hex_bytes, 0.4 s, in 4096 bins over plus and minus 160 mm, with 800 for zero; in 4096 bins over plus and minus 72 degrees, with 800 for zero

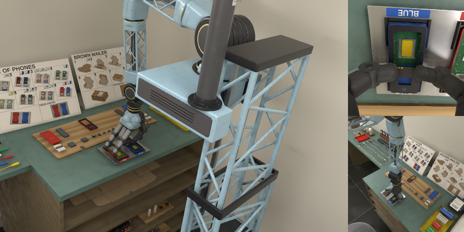R -72 994 1476, 0 100 0, -72 0 -69, 22, tips 0 -24 157, 30 120 161, 0 22 159, -30 123 159. Camera 1022, 7 49 87, 99 -13 0

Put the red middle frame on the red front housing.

65387168F8067FBA9FB068007827F88008137E78008737F88008297DA
